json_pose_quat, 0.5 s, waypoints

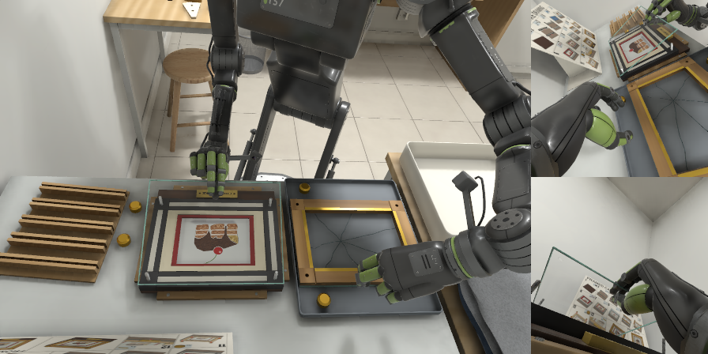R 430 -14 888, 90 43 -4, 6 -3 100, 0, tips 15 42 123, 24 52 126, 6 53 125, -10 43 56, -22 42 51. L 468 330 893, -18 -10 -98, -51 86 1, 46, tips 15 -16 125, 24 -77 126, 6 -77 125, -10 -40 66, -21 -39 59. Base. Camera 828 210 1452, -64 -20 -75, -39 92 9
{"right": {"position": [0.430, -0.014, 0.888], "rotation": [0.353, 0.399, 0.601, 0.596], "gripper": 0.000, "thumb": [0.015, 0.042, 0.123], "index": [0.024, 0.052, 0.126], "middle": [0.006, 0.053, 0.125], "ring": [-0.010, 0.043, 0.056], "little": [-0.022, 0.042, 0.051]}, "left": {"position": [0.468, 0.330, 0.893], "rotation": [0.100, 0.266, -0.958, 0.023], "gripper": 0.046, "thumb": [0.015, -0.016, 0.125], "index": [0.024, -0.077, 0.126], "middle": [0.006, -0.077, 0.125], "ring": [-0.010, -0.040, 0.066], "little": [-0.021, -0.039, 0.059]}, "base": [0.000, 0.000, 0.000]}

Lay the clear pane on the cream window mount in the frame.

{"right": {"position": [0.430, -0.013, 0.883], "rotation": [0.352, 0.400, 0.601, 0.595], "thumb": [0.025, 0.091, 0.084], "index": [0.014, 0.020, 0.106], "middle": [0.003, 0.024, 0.103], "little": [-0.022, 0.042, 0.050]}}
